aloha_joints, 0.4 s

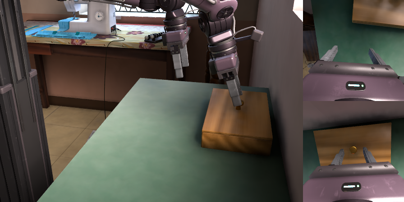R joints 49 -7 -80 45 -44 -49 115, 532 87 87, 34 -1 -94, -2 -100 1, 60. L joints -23 5 -1 112 -18 -78 21, 363 215 111, 17 0 -99, 0 -100 0, 100. Torso joints 932. Base. Camera 514 -739 428, -23 88 -41, 97 25 -1
[-0.409, 0.088, -0.012, 1.955, -0.315, -1.356, 0.368, 0.91, 0.851, -0.115, -1.389, 0.791, -0.761, -0.862, 2.009, 0.55, 0.932, 0.000, 0.000, 0.000]

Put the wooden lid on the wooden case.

[-0.410, 0.087, -0.011, 1.958, -0.315, -1.359, 0.367, 0.91, 0.825, 0.065, -1.277, 1.198, -1.081, -1.036, 2.272, 0.55, 0.931, 0.000, 0.000, 0.000]
